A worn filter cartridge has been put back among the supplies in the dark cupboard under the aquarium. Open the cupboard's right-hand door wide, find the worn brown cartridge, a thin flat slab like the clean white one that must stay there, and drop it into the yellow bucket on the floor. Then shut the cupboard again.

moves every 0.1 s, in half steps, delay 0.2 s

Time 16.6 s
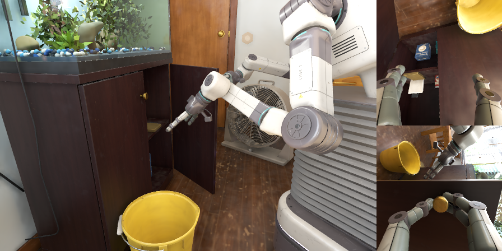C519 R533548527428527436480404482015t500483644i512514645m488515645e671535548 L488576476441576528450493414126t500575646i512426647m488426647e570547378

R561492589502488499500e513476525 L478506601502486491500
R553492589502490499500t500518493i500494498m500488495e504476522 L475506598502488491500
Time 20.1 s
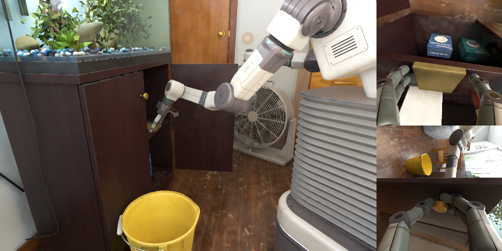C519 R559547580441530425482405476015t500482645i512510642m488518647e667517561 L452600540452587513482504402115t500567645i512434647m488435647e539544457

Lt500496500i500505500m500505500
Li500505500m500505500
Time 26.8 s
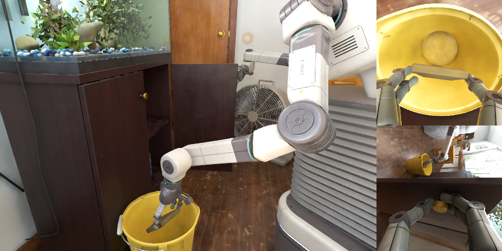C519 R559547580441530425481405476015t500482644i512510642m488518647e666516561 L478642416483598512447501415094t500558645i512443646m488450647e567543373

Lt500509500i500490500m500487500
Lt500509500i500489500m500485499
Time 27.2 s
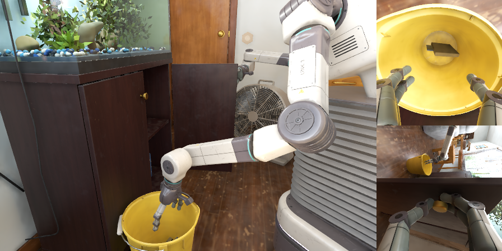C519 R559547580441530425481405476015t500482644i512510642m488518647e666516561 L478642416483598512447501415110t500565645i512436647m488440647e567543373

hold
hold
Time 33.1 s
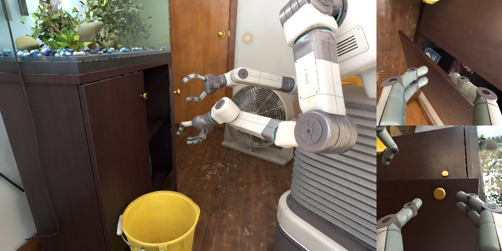C519 R499545508406517471484401494073t500454646i512544647m488544647e650543521 L495592484431561539430431482044t500531646i512470647m488470647e582548379

R565486532 L484502577505506517500
R562486529 L466502559504506515500
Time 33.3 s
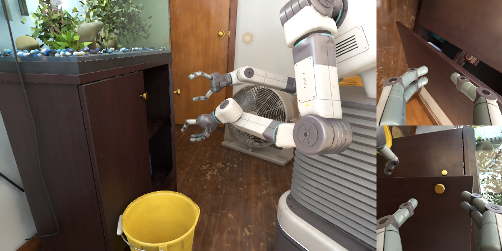C519 R506544511406517471484401494087t500447646i512551647m488551647e656546523 L498593494429557541433428483044t500531646i512470647m488470647e583552386

R549488522 L452500536503506512500
R533490514 L443498518503506510500
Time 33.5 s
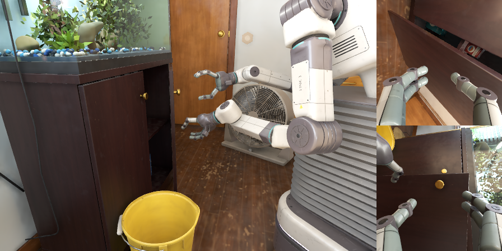C519 R514543516406517471484401494089t500446646i512552647m488552647e666548528 L495594504426551543438423483044t500531646i512470647m488470647e580556395

R516492506 L435496505502504508500
L434496499t500501500
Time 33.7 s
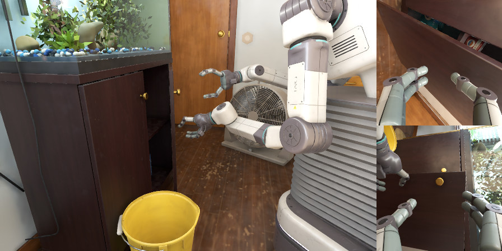C519 R518542517406517471484401494089t500446646i512553647m488552647e668548529 L492594507425548545440422483044t500531646i512470647m488470647e578557397

R502496499 L431494498
L431494498
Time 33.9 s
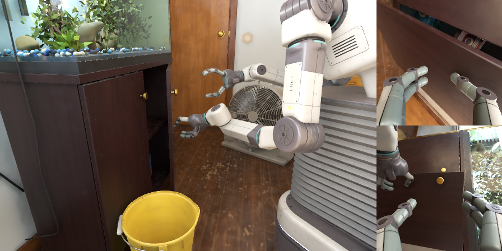C519 R520542518406517471484401494090t500446646i512553647m488552647e670548530 L485594508424546546442420484044t500531646i512470647m488470647e574557398

L434494499
L443496503e463500523
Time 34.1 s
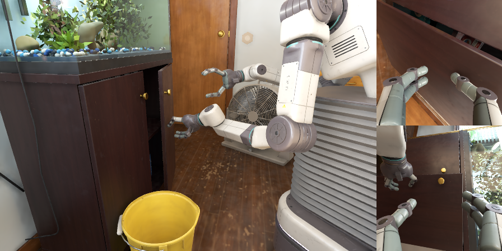C519 R520542518406517471484401494090t500446646i512553647m488552647e670548530 L478594508424545547442420484044t500531646i512470647m488470647e569557399

L454496504
L464496504
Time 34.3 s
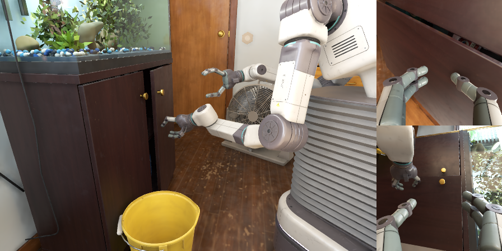C519 R520542518406517471484401494090t500446646i512553647m488552647e670548530 L470594508424545547442420484044t500531645i512470647m488470647e564556400

L474494503
L484496502
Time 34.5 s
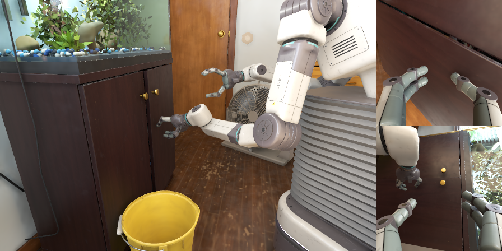C519 R520542518406517471484401494090t500446646i512553647m488552647e670548530 L464594509424545547442420484044t500531645i512470647m488470647e560556403

L492496500
R502498499 Lt500503501
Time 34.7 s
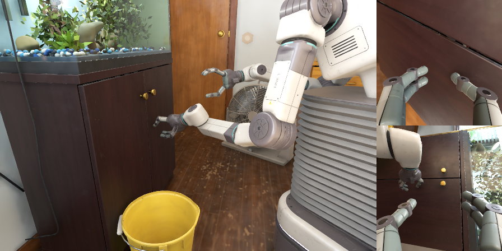C519 R520541518406517471484401494090t500446646i512553647m488552647e670548530 L462594509424545547442420484043t500530645i512470647m488470647e559556404

L494498502t500505501
hold
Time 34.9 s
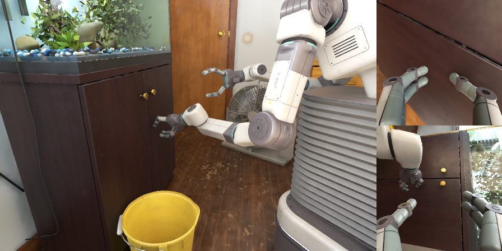C519 R520541518406517471484401494090t500446646i512553647m488552647e670548530 L461593509424545547443420484041t500528644i512470647m488470647e559556404

L496498501500500500500t500506502
Lt500507502
Lt500508502
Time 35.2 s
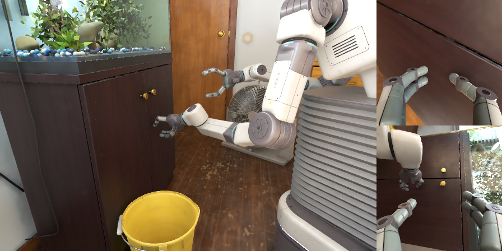C519 R520542518406517471484401494090t500446646i512553647m488552647e670548530 L461593509424545546443420483041t500528644i512470647m488470647e559556404

R500498500 Lt500508502
Lt500509502
hold
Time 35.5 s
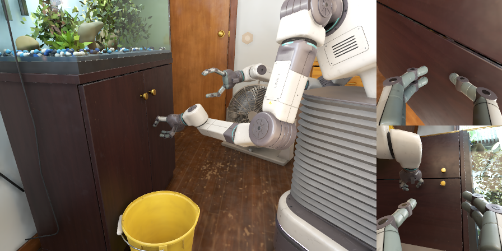C519 R520542518406517471484401494090t500446646i512553647m488552647e670548530 L461594509423545546443420483041t500528644i512470647m488470647e559556404

Lt500510503
hold
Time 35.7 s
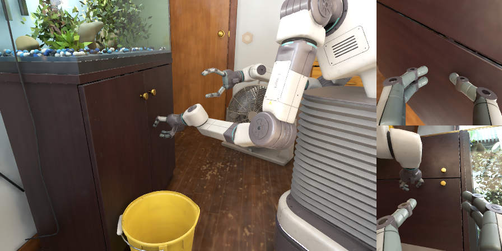C519 R520542519406517471484401494090t500446646i512553647m488552647e669548530 L462594509423545546443420483042t500529645i512470647m488470647e559556404

L498494499t500511503
L505490495t500511502
L520482482t500516501i500495500m500495500
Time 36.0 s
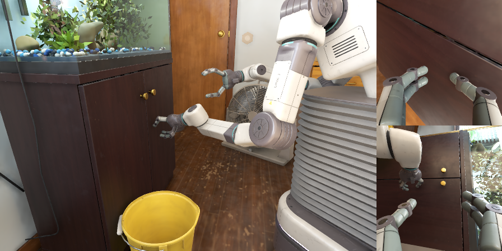C519 R520542518406517471484401494090t500446646i512553647m488552647e669548530 L462594509423545546443420483042t500529645i512470647m488470647e560556404

L537476469t500522499i500490500m500490500
L552478455t500517498i500485500m500485500
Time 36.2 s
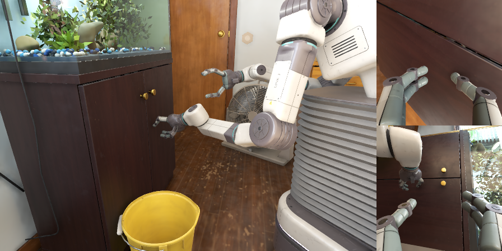C519 R519542519406517471484401494090t500446646i512553647m488552647e669548530 L463593508424545546443420483047t500534647i512470647m488470647e560556403

L560484445t500507499i500486500m500486500
L562490440t500500499e555486444
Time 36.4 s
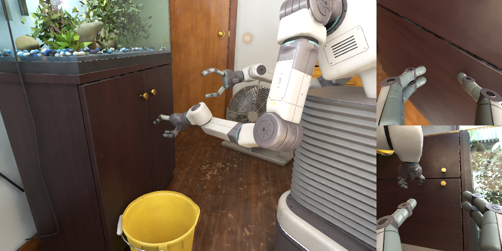C519 R519542518406517471484401494090t500446646i512553647m488552647e669548530 L467591504424545546443420484066t500547646i512464647m488464647e562555399

L562492438t500497500e560484446
L551492445e552482455
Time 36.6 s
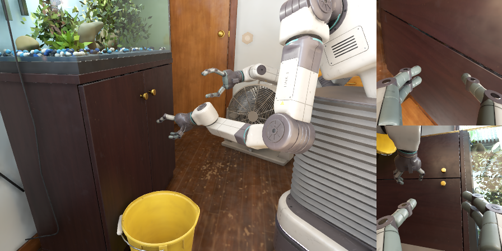C519 R520542518406517471484401494090t500446646i512553647m488552647e670548530 L475590497424545547442420484080t500551645i512454647m488454647e569553389

L540492458e539484469
L523492477e523492485
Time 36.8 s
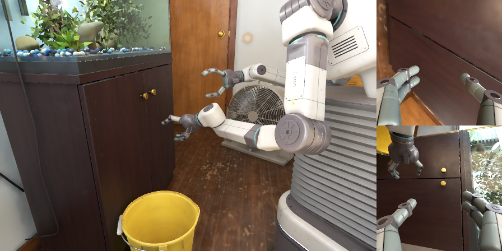C519 R520542519406517471484401494090t500446646i512553647m488552647e670548530 L480589490424545547442420484080t500550645i512453647m488453647e575551383

L510496491
hold
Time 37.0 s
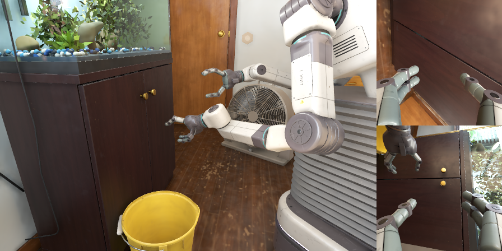C519 R520542518406517471484401494090t500446646i512553647m488552647e670548530 L483588488424545547442420484080t500549645i512453647m488453647e578549381

hold
L502496499
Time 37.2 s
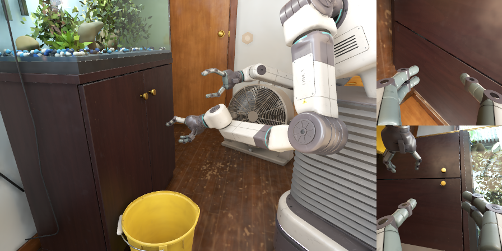C519 R520542518406517471484401494090t500446646i512553647m488552647e670548530 L483589487424545547442420484080t500549645i512453647m488453647e578549381

hold
hold
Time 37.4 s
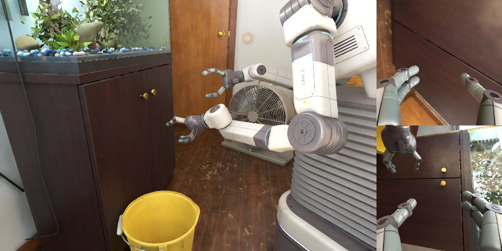C519 R520542518406517471484401494090t500446646i512553647m488552647e669548530 L483589487424545547443420484080t500549645i512453647m488453647e578549381

hold
hold
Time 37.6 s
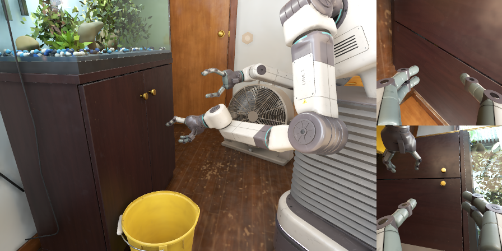C519 R520542518406517471484401494090t500446646i512553647m488552647e669548530 L483589487424545547443420484080t500549645i512453647m488453647e578549381

hold
hold
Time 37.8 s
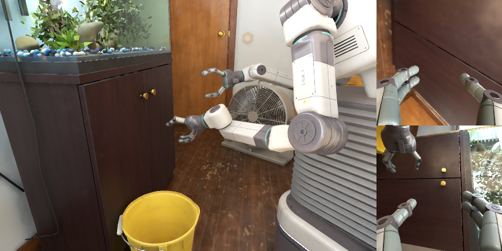C519 R520542518406517471484401494090t500446646i512553647m488552647e669548530 L483589487424545547443420484080t500549645i512453647m488453647e578549381

hold
hold
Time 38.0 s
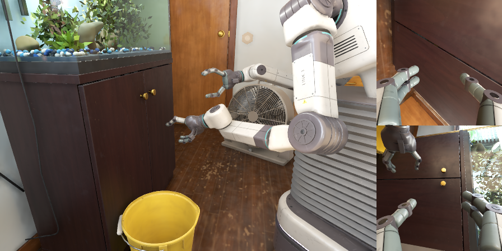C519 R520542518406517471484401494090t500446646i512553647m488552647e669548530 L483589487424545547443420484080t500549645i512453647m488453647e578549381

done
